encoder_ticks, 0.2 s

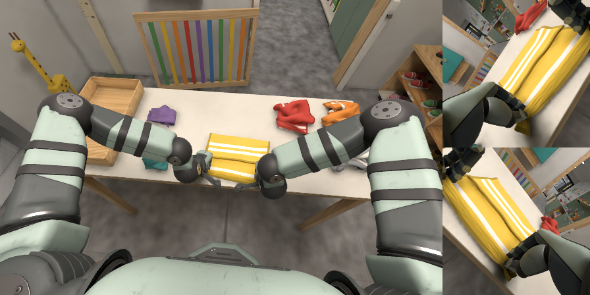R joints 96 15 50 121 64 49 17, 414 -97 28, -1 0 -100, 100 -3 -1, 0, tips 13 26 105, 18 38 104, 3 37 105, -11 38 102. L joints 92 26 56 119 48 50 -19, 434 87 29, 0 0 -100, -98 19 0, 0, tips 12 -29 105, 17 -42 105, 3 -41 107, -11 -39 102. Torso joints 746. Base. Head 5 58. Camera 123 7 685, 52 5 -85, 9 -100 0
3139,2218,2620,3427,2774,2610,2244,0,13,26,105,18,38,104,3,37,105,-11,38,102,3092,2348,2686,3397,2590,2615,1828,0,12,-29,105,17,-42,105,3,-41,107,-11,-39,102,746,0,0,2048,2106,2709

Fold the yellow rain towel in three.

3178,2251,2640,3413,2736,2526,2170,0,17,58,91,15,22,95,5,29,100,-11,38,102,3127,2341,2710,3374,2632,2529,1842,0,16,-62,89,16,-24,96,5,-29,100,-11,-39,102,746,0,0,2048,2106,2709
